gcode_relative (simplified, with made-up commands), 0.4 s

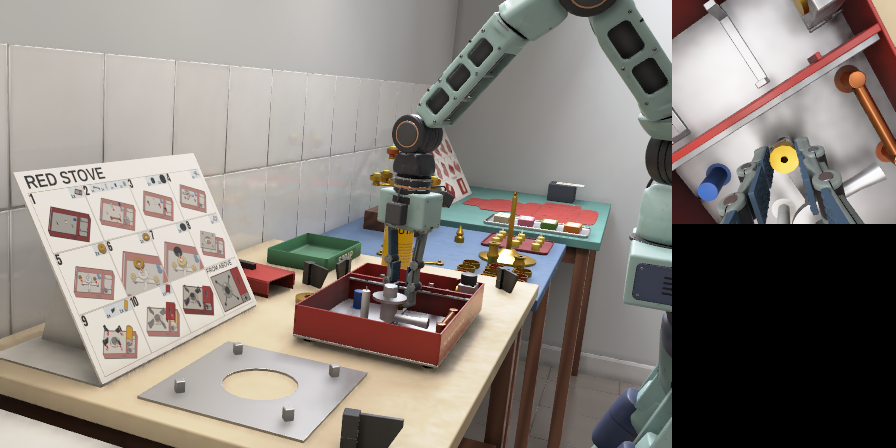R 461 137 878, 0 0 -100, -96 28 0, 24. Base. Camera 110 1331 1236, 37 -91 -19, -92 -39 8

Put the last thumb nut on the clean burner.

G91 G1 X0.0 Y0.1 Z0.5 A0.0 B0.0 C0.0 S44.9
